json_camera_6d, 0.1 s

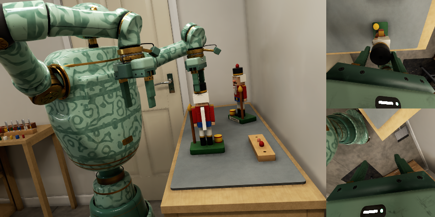R -65 -15 688, 15 96 22, 81 0 -59, 76. L 150 -88 1003, 17 96 22, -43 28 -86, 59. Base. Camera 1255, -15 -96 -23
{"right": {"position": [-0.065, -0.015, 0.688], "rotation": [0.566, -0.269, 0.779, 0.810, 0.005, -0.587], "gripper": 0.076}, "left": {"position": [0.150, -0.088, 1.003], "rotation": [0.887, -0.045, -0.459, -0.431, 0.275, -0.859], "gripper": 0.059}, "base": [0.000, 0.000, 0.000]}

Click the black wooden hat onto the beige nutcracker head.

{"right": {"position": [-0.065, -0.015, 0.688], "rotation": [0.566, -0.269, 0.779, 0.810, 0.005, -0.587], "gripper": 0.076}, "left": {"position": [0.150, -0.088, 1.003], "rotation": [0.887, -0.045, -0.460, -0.431, 0.276, -0.859], "gripper": 0.068}, "base": [0.000, 0.000, 0.000]}
